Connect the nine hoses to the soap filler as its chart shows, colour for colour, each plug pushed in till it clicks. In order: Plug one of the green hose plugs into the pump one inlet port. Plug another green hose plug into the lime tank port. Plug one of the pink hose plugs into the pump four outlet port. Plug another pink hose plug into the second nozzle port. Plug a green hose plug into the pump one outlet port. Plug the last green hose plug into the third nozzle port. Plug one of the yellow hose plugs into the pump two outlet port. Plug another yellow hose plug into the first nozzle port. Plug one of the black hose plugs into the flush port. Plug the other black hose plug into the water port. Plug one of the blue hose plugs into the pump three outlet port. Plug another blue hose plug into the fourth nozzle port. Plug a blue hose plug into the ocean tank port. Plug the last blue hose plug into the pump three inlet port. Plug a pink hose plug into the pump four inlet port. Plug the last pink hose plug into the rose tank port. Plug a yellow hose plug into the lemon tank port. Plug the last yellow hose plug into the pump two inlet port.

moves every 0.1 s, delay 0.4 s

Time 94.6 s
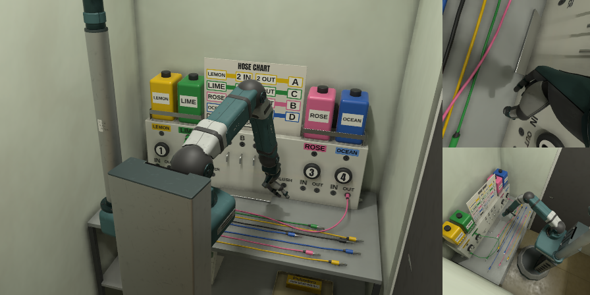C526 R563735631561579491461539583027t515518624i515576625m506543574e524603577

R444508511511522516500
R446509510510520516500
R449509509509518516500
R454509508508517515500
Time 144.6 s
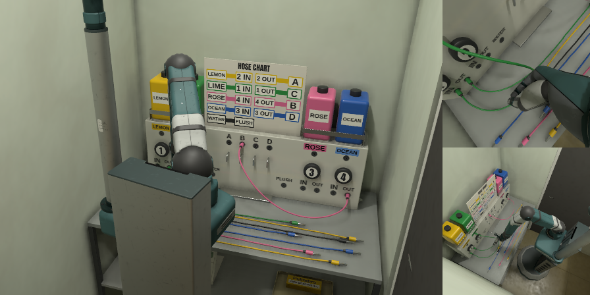C526 R459716637436563544575565515000t516540624i516555625m507543573e476582576

R564507479497481484500
R564507481497481484500
R565507483497481484500
R565507485497480483500
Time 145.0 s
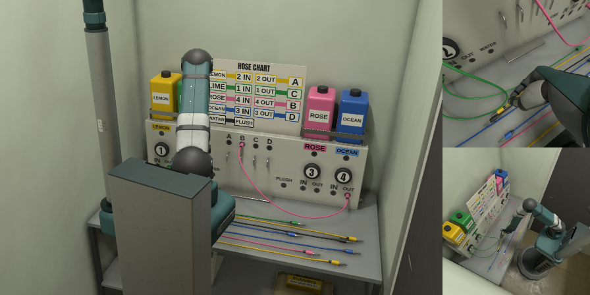C526 R483718625443578525581547535000t515539624i516555626m507543574e491580575

R566508487497479482500
R566510489497479482500
R565511491498479481500
R563513492498480481500
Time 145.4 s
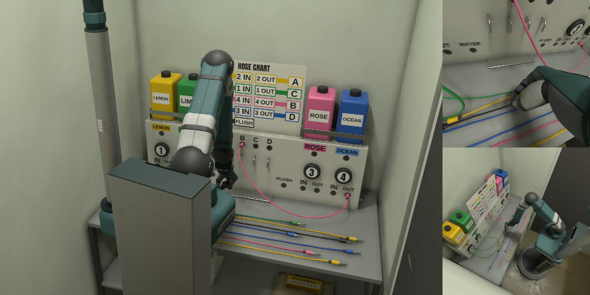C526 R509721618457590509577531555000t515538625i516556626m506544574e506581572

R561515492498482481500
R557517492497484482500
R552517493497485482500
R546517494497486484500
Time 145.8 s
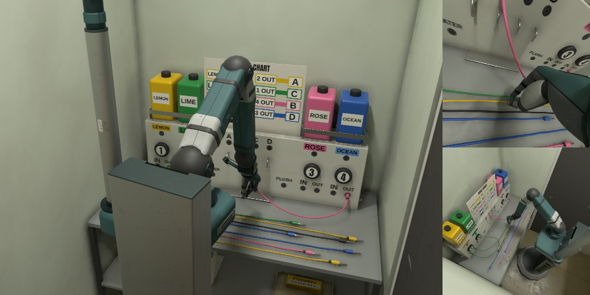C526 R536726614482598496563515576000t515538625i516556626m506544574e520587570

R542518494497488485500
R536519495497490486500
R531519495497491488500
R525518496497492490500
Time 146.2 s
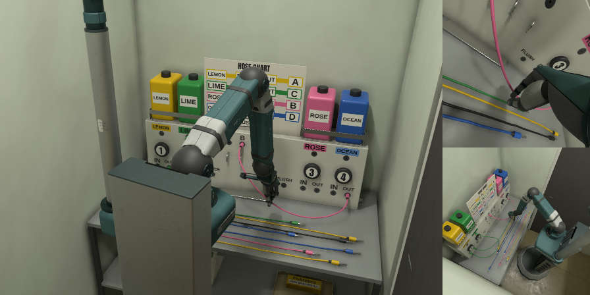C526 R559733612508599491547504588000t515538625i516556626m506544574e531596569

R520518497498493491500
R513517497499495493500
R508515498499496495500
R504509499
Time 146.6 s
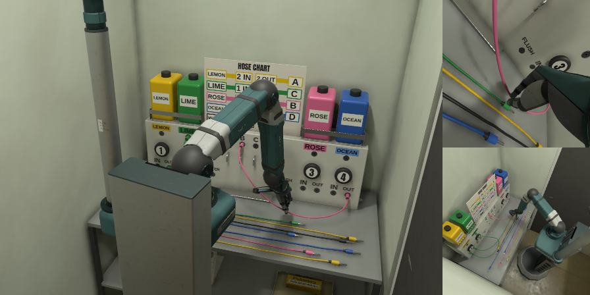C526 R574740610527596490534501594000t515538625i516556626m506544574e537605568

hold
hold
hold
Rt500497500i500503500
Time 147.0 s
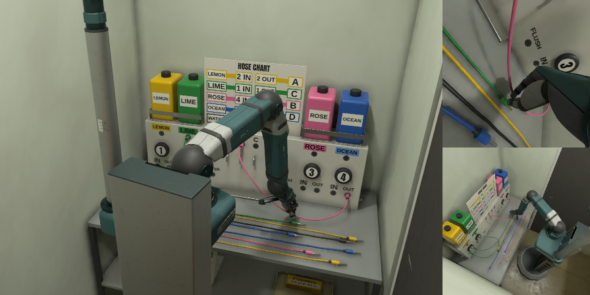C526 R579747610536593490527500596000t515538625i516556626m506544574e540612569

R500501500t500488500i499511500
hold
R500502500500501501500
R500505500
R500508500
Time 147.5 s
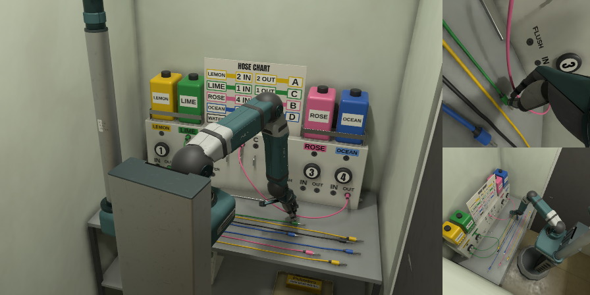C526 R579747610536593490527500596000t515537625i516557626m506544574e540612569

R500509500
R501508501
R501506504
R502504506
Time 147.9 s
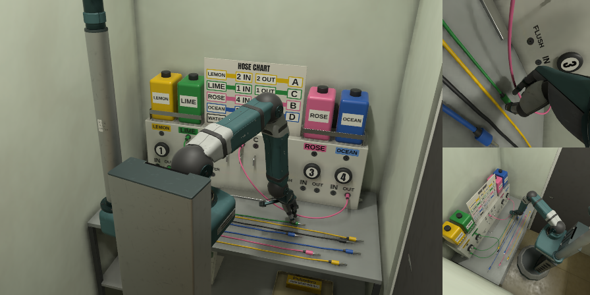C526 R579749610535593489528500596013t515527625i515566626m507544574e540614569

R501504504
R499506500
R499505499
hold
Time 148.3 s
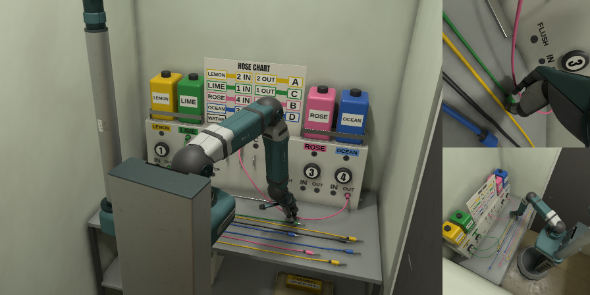C526 R579752611535593490528500596014t515526625i515567626m507544574e540617569

hold
R500502499t500506500i500494500
R500501499
Rt500506500i500493500
